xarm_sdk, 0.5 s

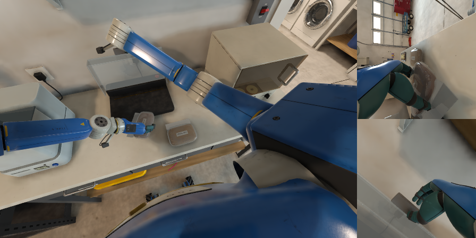R 786 -32 308, 40 -5 -91, 91 -10 40, 29, tips 15 25 124, 21 68 125, 4 69 125. L 492 11 71, 53 -31 -79, 51 86 1, 72, tips 14 -4 126, 21 -91 128, 4 -90 126. Camera 118 -24 688, 48 -20 -85, -38 -93 0
right.set_servo_cartesian([785.6, -31.9, 308.1, 156.2, 0.3, 83.7])
right.set_gripper_position(254)
right.move_thumb(14.6, 24.8, 124.1)
right.move_index(21.0, 68.3, 125.3)
right.move_middle(3.8, 68.8, 125.0)
left.set_servo_cartesian([491.9, 11.1, 71.5, 179.5, 38.3, 148.8])
left.set_gripper_position(638)
left.move_thumb(14.3, -3.6, 126.2)
left.move_index(21.0, -90.9, 127.6)
left.move_middle(4.3, -90.4, 125.6)

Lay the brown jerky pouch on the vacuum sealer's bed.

right.set_servo_cartesian([785.8, -32.7, 308.0, 156.2, 0.3, 83.7])
right.set_gripper_position(253)
right.move_thumb(14.6, 24.4, 123.5)
right.move_index(21.0, 68.1, 125.0)
right.move_middle(3.8, 68.9, 124.9)
left.set_servo_cartesian([610.9, -24.6, 80.6, 179.9, 38.4, 166.4])
left.set_gripper_position(505)
left.move_thumb(14.3, -30.0, 125.2)
left.move_index(20.3, -79.4, 128.4)
left.move_middle(4.4, -78.5, 124.6)
